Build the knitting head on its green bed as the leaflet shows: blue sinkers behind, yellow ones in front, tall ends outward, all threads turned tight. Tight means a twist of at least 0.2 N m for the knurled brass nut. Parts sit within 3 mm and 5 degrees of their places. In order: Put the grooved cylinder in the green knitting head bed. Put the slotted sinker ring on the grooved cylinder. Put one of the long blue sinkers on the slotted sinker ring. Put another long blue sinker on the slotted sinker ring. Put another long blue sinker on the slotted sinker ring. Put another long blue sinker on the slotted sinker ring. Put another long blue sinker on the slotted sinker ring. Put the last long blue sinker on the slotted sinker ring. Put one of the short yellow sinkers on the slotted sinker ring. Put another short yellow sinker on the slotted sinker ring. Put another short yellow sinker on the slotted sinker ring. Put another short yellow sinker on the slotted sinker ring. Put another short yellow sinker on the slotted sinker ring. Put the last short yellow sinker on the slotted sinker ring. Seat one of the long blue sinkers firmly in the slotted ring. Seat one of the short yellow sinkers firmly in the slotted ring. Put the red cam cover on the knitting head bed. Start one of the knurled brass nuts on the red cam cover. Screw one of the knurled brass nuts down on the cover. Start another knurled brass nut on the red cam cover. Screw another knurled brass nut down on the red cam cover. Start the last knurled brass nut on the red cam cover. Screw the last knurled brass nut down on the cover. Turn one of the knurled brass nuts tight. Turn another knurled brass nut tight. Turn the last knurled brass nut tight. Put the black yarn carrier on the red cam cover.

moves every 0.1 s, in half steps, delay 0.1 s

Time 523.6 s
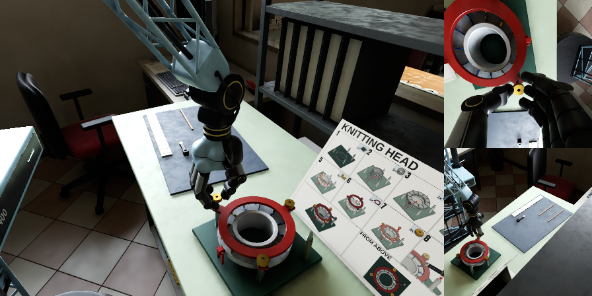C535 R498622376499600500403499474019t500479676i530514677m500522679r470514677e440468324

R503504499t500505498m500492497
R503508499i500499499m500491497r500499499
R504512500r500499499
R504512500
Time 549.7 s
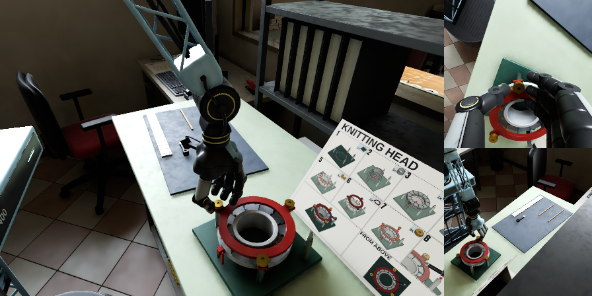C535 R498626376501600500554500584030t500472675i530525678m500526678r470525678e435462358

R503500499500388500500
R502500501500390500500
R502500501500390500500
R500500500500390500500
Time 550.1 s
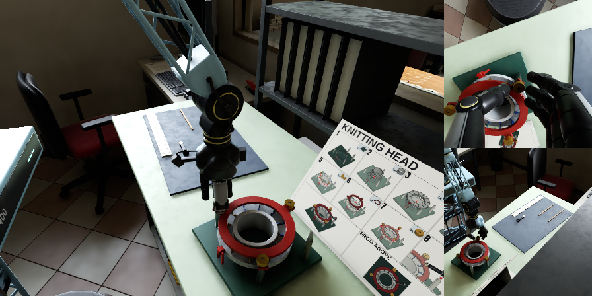C535 R499626376500600500478500598030t500472675i530525678m500526678r470525678e437463348

R500502500500390500500e513512455
R502504501499390502500
R502504501499390502500
R502504501502390501500
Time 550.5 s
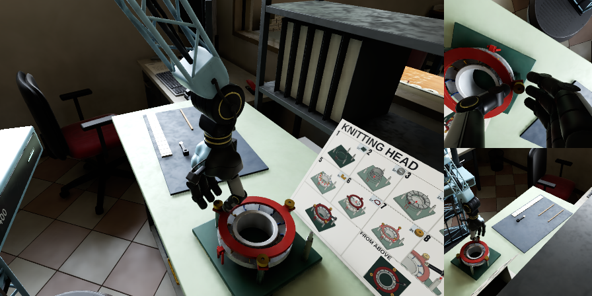C535 R499627376500600500415500553030t500472675i530525678m500526678r470525678e440465338

R499504502502388501500
R499502502500408500500
R499502502500450500500
hold
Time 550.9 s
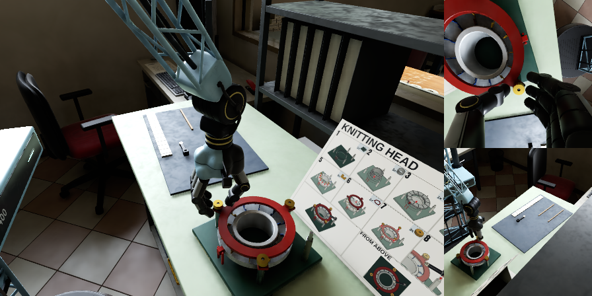C535 R499627376499600500402499481030t500472675i530525678m500526678r470525678e444469328

R500500500
hold
Rt500502500i500496500m500497500r500497500
Rt500504500i500495500m500495500r500495500
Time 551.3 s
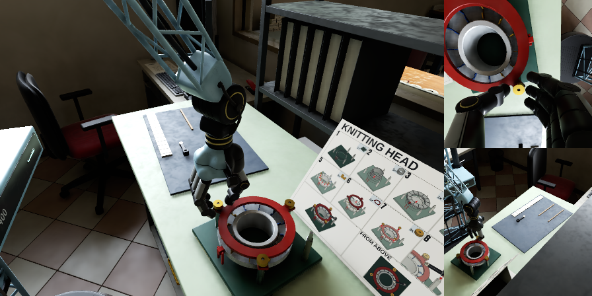C535 R499627376499600500403499475030t500472675i530525678m500526678r470525678e444470327

Ri500495500m500495500r500495500
Rt500504501i500496500m500495500r500495500
Rt500504501m500500499r500497500
Rt500501500m500498499r500499500
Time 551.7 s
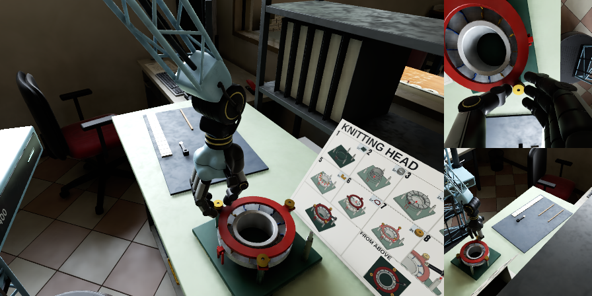C535 R499627376499600500403499475023t500476676i530520678m500522679r470520678e444470327

Rt500506497i500497498m500495498r500497498
Rt500507496i500496498m500493498r500497498
R500500500500512500500i500496498r500497498
R500500500500538500500t500509497i500496499m500491498r500496499
R500500500500568500500t500511496i500495499m500489497r500495499
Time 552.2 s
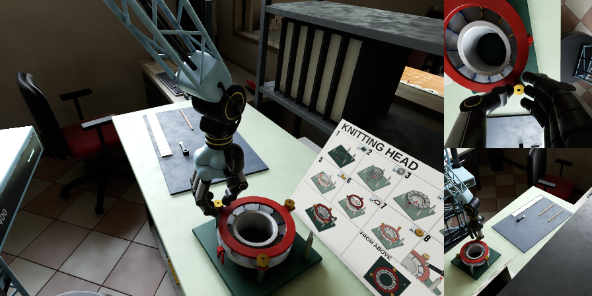C535 R499627376499600500402499478019t500480674i530516676m500522678r470516676e444470327

R498500499500592500500t500512495m500488496
R498500499500606500500t500511496i500496499m500487496r500496499
R498500499500612500500t500509497r500498500
R498498499500612500500t500507498i500499500m500488496r500500501
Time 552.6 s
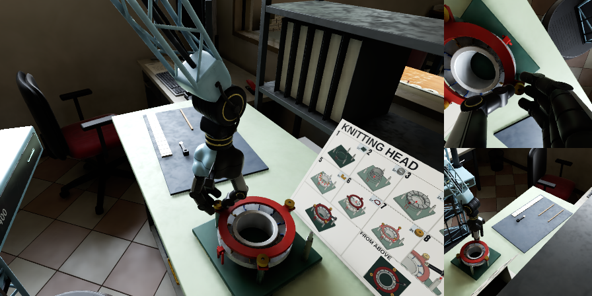C535 R499628376499600501407499536017t500482674i530511675m500522678r470512675e442467335

R498500499500612500500t500506499i500501501m500490498
R497500501500612500500t500504499i500502501r500502501
R499500502500610500500t500503499i500502501m500491498
R499500502499610502500t500501500i500503501m500492498r500503501
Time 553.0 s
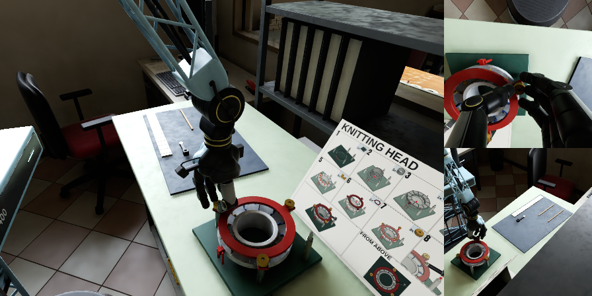C535 R499627376500600501461499592018t500481675i530511676m500522679r470512676e439464345

R500500500499612502500t500500501i500503501m500493498r500503501
R500500500498612499500t500499500i500504501m500494498r500504501
R498500499498612499500t500499500m500495498
R498502499500610500500m500495499e487498557
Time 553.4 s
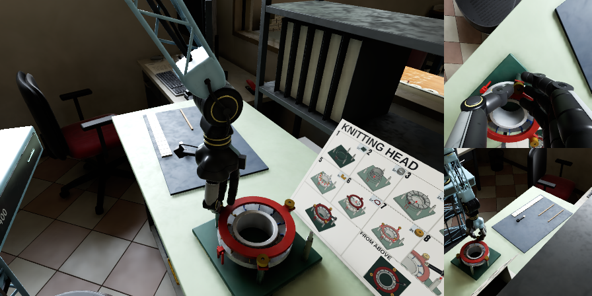C535 R499627376500600501538499592019t500479675i530514677m500522679r470515677e436462355

R498502499500610500500
R497500501500612500500t500503499i500499500m500494498r500499500
R499500502500612500500t500505499i500498500m500493498r500498500
R499502502500612500500
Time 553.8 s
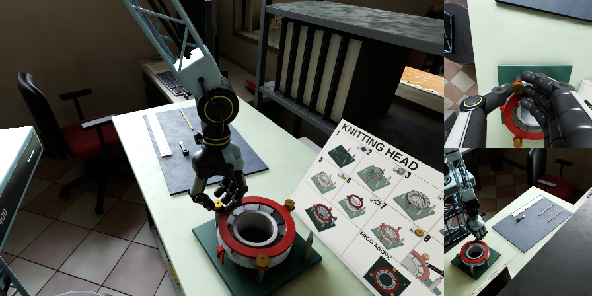C535 R498627376501600501593499538020t500478675i530516677m500522679r470516677e433462366

R499500502499610502500
R499500502499610502500t500503499
R500502500500610500500t500501500i500501500r500501500
R500502500498612499500t500499500m500494498
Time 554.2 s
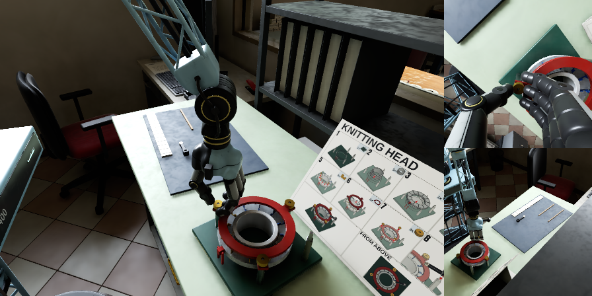C535 R498627377500600500592500461019t500480675i530514677m500522679r470515677e431463376

R500500500498612499500i500502500m500495498r500502500
R501502503500612500500i500502501
R501502503500610500500t500501500
R502500501499608502500t500503499i500499500m500494498r500499500
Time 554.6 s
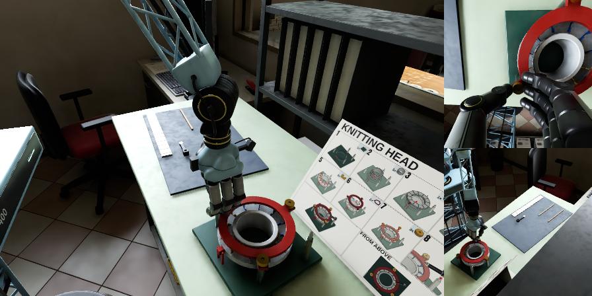C535 R499627377500600500536500407020t500478676i530516677m500521679r470516677e429466387

R502500501499606502500t500504499
R500500500500606500500
R500502500498606499500
R500502500498606499500t500502499
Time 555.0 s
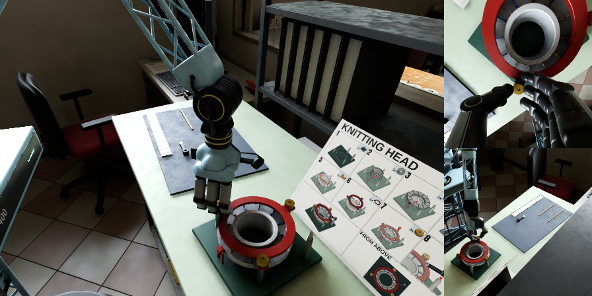C535 R499627377500600500461500408019t500479675i530515678m500522679r470515677e427469398

R500502500499606502500r500501500e489532562
R501500498500606500500t500501500i500501500
R501500498500604500500
R500500500500584500500t500502499i500501500
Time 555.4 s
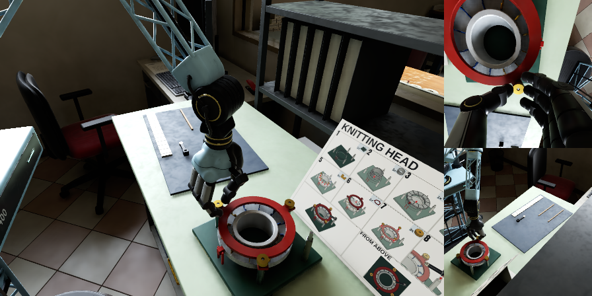C535 R499627376499600500409500460020t500479675i530515677m500521679r470516677e425475410

R503502499500544500500t500503499i500499500r500499500
Ri500499500
R501500498500500500500t500503499
R500500500m500493498
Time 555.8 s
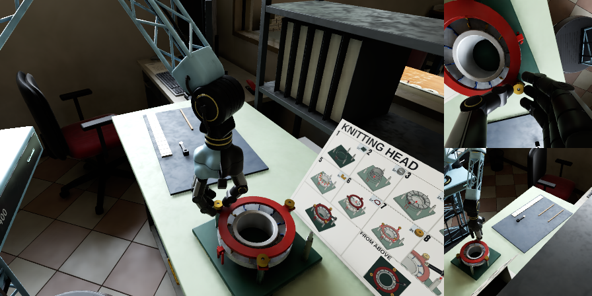C535 R499627376500600500400500497019t500479675i530515677m500522679r470515677e424479415

Rt500502500m500496499
Rt500501500m500499500
Rt500499500i500501500m500501500r500501500
Rm500501500r500502500
Rt500498500i500502500m500501500
Rt500498500i500502500m500501500r500502500
Rt500495500i500505500m500505500r500505500
Rt500492500i500511500m500508499r500511500
Ri500511500m500506499
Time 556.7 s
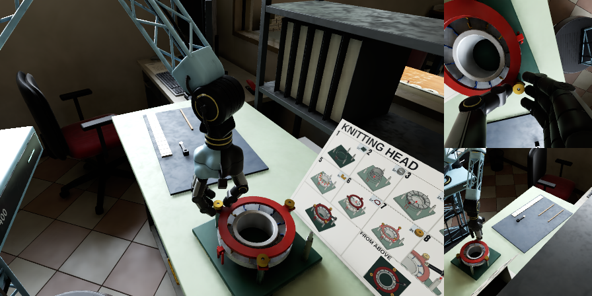C535 R499627376500600500400500496025t500476676i530517677m500524679r470518677e424479415

Rm500502499
Ri500504501r500503501
Rm500499500
R500486500
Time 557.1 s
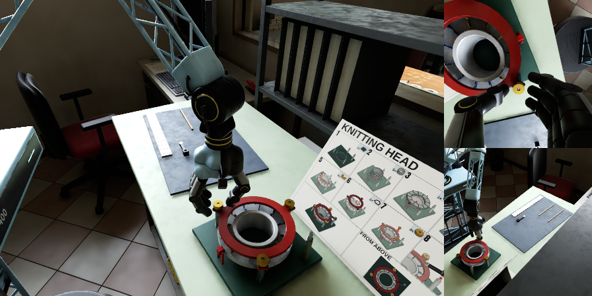C535 R499627376500600500400500496037t500470676i530528678m500529678r470528678e424479415

R500460500
R500440500
R498440499
R500458500
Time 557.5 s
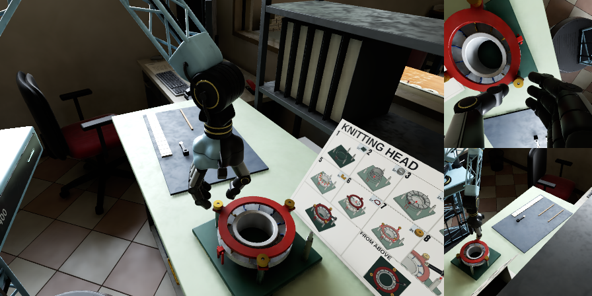C535 R499619376500600500400500496036t500469676i530529678m500529678r470528678e420475414

R500480500
hold
hold
R501500498r500501500
Rt500492503i500512503m500507502r500513503
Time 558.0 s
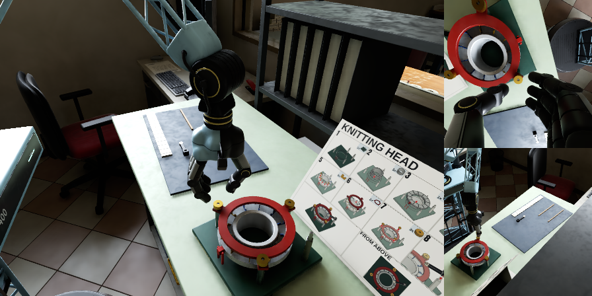C535 R499615376500600500400500496036t500469676i530529678m500529678r470528678e417473413

Rt500473507i500537505m500526506r500538505
Rt500454505i500570494m500547504r500570494
Rt500449499i500579479m500550498r500575482
Rt500459494i500560475m500538494r500552481
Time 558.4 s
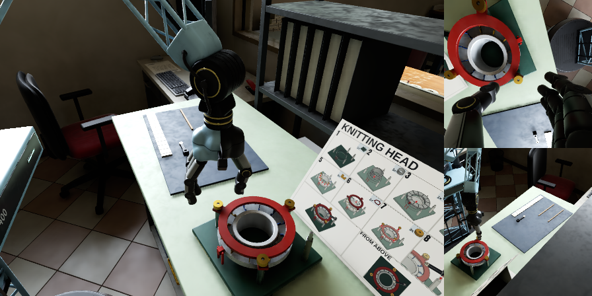C535 R499615376500600500400500496099t500440683i530577681m500562684r470578681e417473413

Rr500525486
Rt500488496i500513490r500515489
Rr500511491
R500500500500498500500t500499499m500499500r500509493
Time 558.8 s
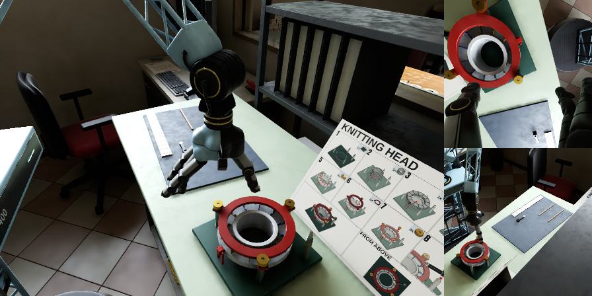C535 R499615376500600500400500496152t500409677i530623659m500590678r470619662e417473413

R500500500499478502500t500504499m500495500
R500502500499454502500t500507499m500492500
R500504500501426503500t500509500m500490500
R500504500500404504500t500510500m500490500
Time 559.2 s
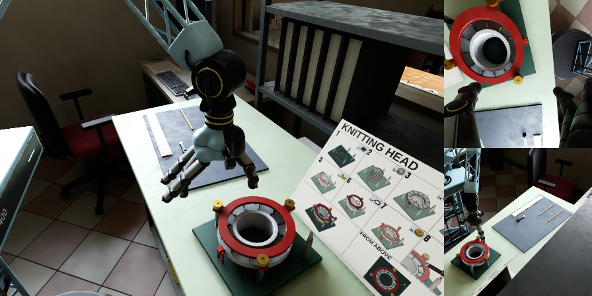C535 R499615376499600499403499475146t500414676i530624657m500583678r470625657e417472411

R500504500498392504500t500510500m500489500e510480460
R499504502497390501500t500508500m500489500
R497506501497390501500t500506499m500489499
R498504499497388501500t500506500m500489500
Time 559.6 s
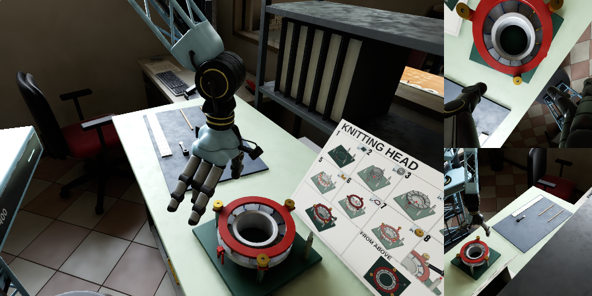C535 R499616377498600497448496415122t500425676i530624657m500570678r470625657e420467402

R498506499497388501500t500507500m500489500
R497504501496390500500t500508500m500489500
R497504501496392500500t500509500m500488500
R499504502496392498500t500509500m500488500
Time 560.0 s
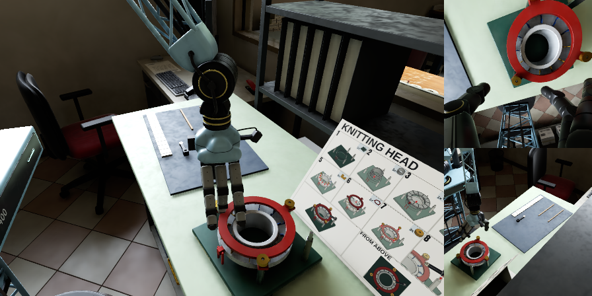C535 R499618376501600493524493403102t500432676i530624657m500557678r470625657e420463393

R498504499499394497500t500509499m500488500
R496504498499398497500t500509500m500488500
R498504499499400497500t500509500m500488500
R498506499499404497500t500509500m500488500
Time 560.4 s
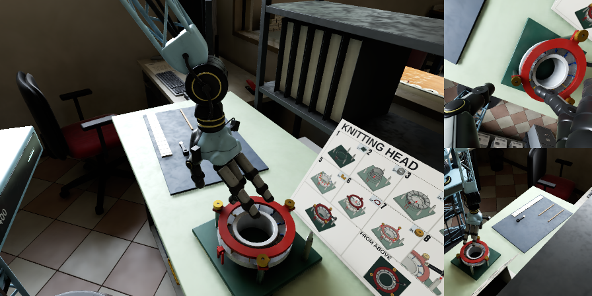C535 R499619376507600495584491446078t500441676i530624657m500543678r470625657e421459382

R498504499500412496500t500509500m500488500
R499506497500434496500t500510500m500494500
R498510499501458498500t500511500m500495500
R500508500502480501500t500512500m500496500
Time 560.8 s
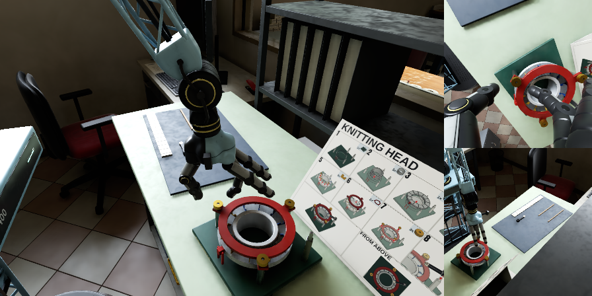C535 R498620376512599499599488499057t500451676i530624657m500531678r470625657e423457371

Rt500512500
Rt500512500
Rt500503499m500496499r500499501
Rt500510497i500496503m500484495r500496504
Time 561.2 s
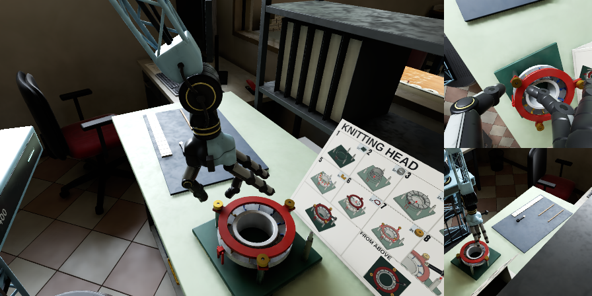C535 R498621376511599501599489505040t500464676i530624657m500527678r470625657e424457369

R500502500t500503500i500501499m500501500r500499500
R500510500t500504500i500501499m500504501r500501499
R500522500t500500501m500505502r500502498
R501528498t500502501m500504501
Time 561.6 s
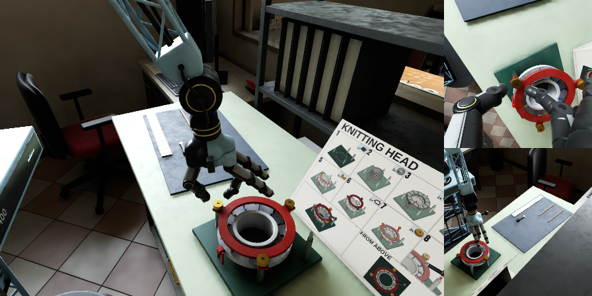C535 R498622376511599501599489504033t500469675i530624657m500525677r470624657e425457369

R501528498
R501524498499500497500
R501522498t500501500
R500514500
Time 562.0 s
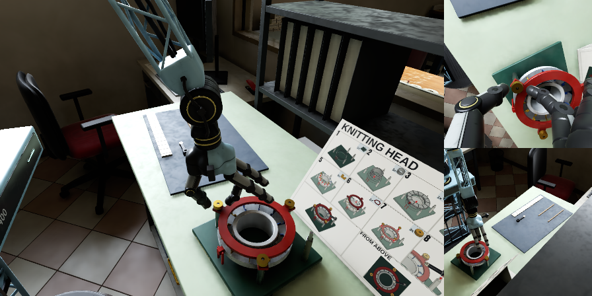C535 R499628376512599500599488505034t500470676i530624657m500527678r470625657e430461370

hold
R500500500
hold
Rt500502500m500499500
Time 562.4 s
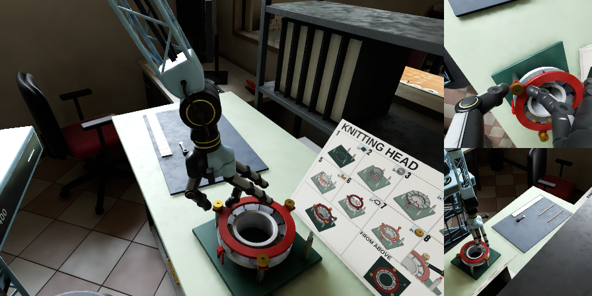C535 R499629376512599500599488504034t500470676i530624657m500527678r470625657e430461370

Rt500506500m500495500
hold
Rt500506500m500495500
Rt500506500m500495500
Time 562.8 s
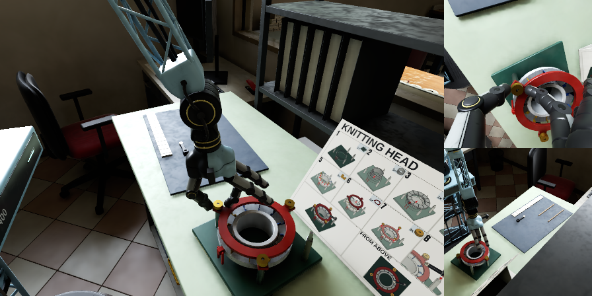C535 R499629376512599500599488504025t500475676i530624657m500523678r470625657e430461370

Rt500501500m500495500
Rm500495500
Rt500507498i500499501m500493498r500499501
Rt500517494i500494505m500479491r500494505
Rt500527488i500493506m500466482r500493506
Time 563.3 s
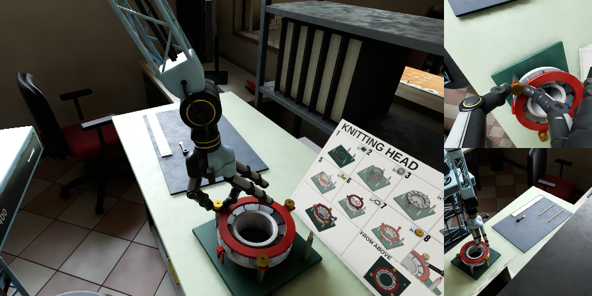C535 R499629376512599500599488505020t500476676i530624657m500519678r470624657e430461370

Rt500528487i500492506m500463480r500492506
Rt500528487i500492506m500462480r500492506
Ri500492506r500492506
Rt500527488i500492505r500492505
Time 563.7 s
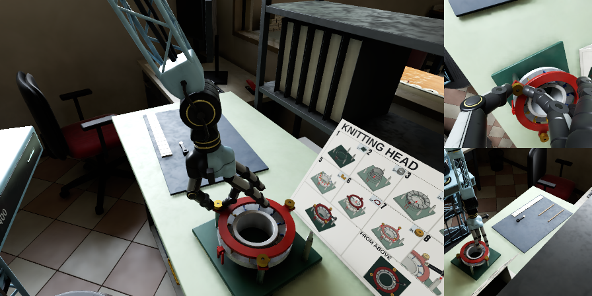C535 R499629376512599500599488505017t500478676i530614665m500519678r470615665e430461370

Ri500492505r500492505
R501498498500504500500i500492505r500492505
R500498500500516500500i500492505m500463480r500492505
R500498500500530500500i500492505r500492505
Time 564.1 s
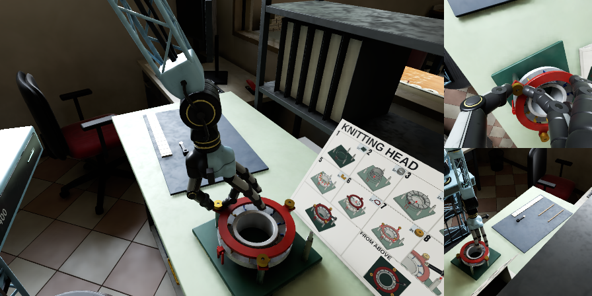C535 R499629376512599500599488503017t500478676i530605671m500518678r470605671e430461370

R502498501500536500500i500493504r500492504
R502498501500538500500
R502498501500538500500
R502498501500538500500r500497501
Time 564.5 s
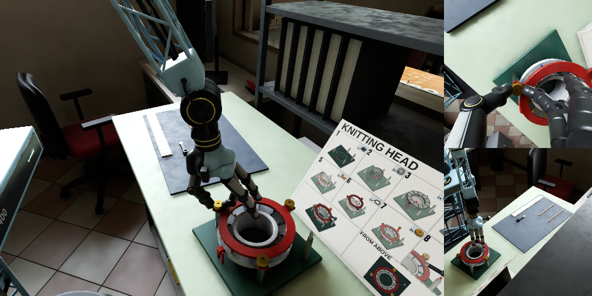C535 R499629376511599497597489478017t500478676i530598675m500518677r470597675e429462376

R502498501500538500500
R502498501500538500500
R502498501498538499500
R502498501498538499500
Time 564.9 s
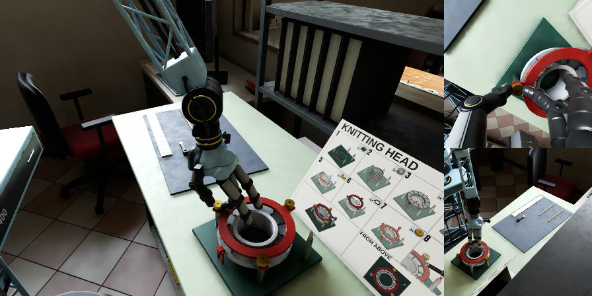C535 R499629376510599495588489453017t500478676i530597676m500518677r470594676e428463382

R502498501500538500500
R503498499500538500500
R503498499500538500500
R502500501498538499500
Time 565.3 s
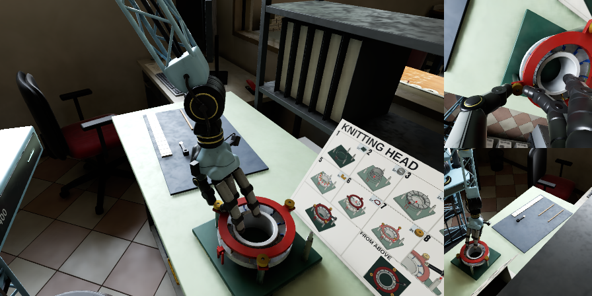C535 R499629376508599492572489432017t500478676i530597676m500518677r470594676e427465388

R503500499498538499500
R503498499500538500500
R503498499500538500500e495514534
R503500499500540500500
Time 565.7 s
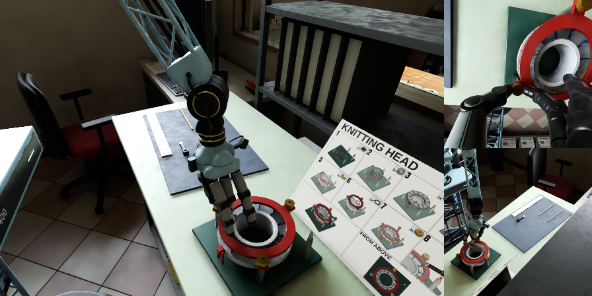C535 R499629376506599490552489416017t500478676i530597676m500518677r470594676e426467394

R503500499498540499500
R503498499498538499500
R503498499500528500500
R503500499500520500500
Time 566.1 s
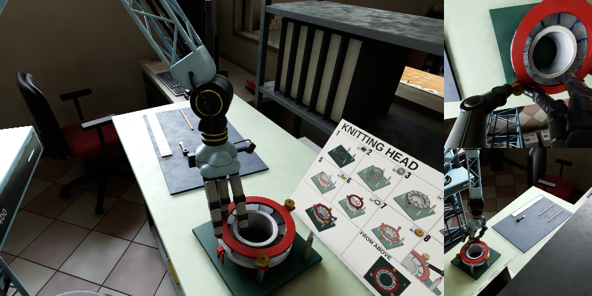C535 R499629376503599488529488405017t500478676i530597676m500519678r470594676e425470401

R503500499500516500500
R500500500500500500500
hold
hold
